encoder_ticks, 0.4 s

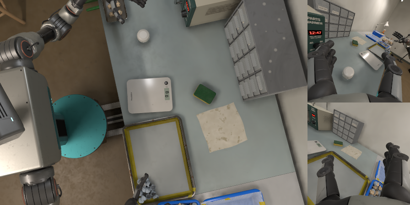R joints -19 36 39 129 -90 46 -149, 472 -377 1000, 90 44 -7, 42 -80 44, 126, tips 0 -75 145, 23 74 147, 0 74 147, -23 74 147. L joints 13 30 29 97 -78 84 -131, 539 380 976, 57 -82 -9, -77 -57 29, 120, tips 0 70 145, 23 -68 147, 0 -68 147, -23 -68 147. Torso joints 579. Camera 518 -127 2104, 2 9 -100, 98 -22 0
1836,2453,2490,3514,1024,2575,356,126,0,-75,145,23,74,147,0,74,147,-23,74,147,2196,2384,2375,3146,1161,3006,558,120,0,70,145,23,-68,147,0,-68,147,-23,-68,147,579

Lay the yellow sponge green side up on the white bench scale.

1837,2453,2490,3513,1025,2576,356,126,0,-75,145,23,74,147,0,74,147,-23,74,147,2245,2357,2262,3183,1041,2944,581,98,0,59,145,23,-56,147,0,-56,147,-23,-56,147,579
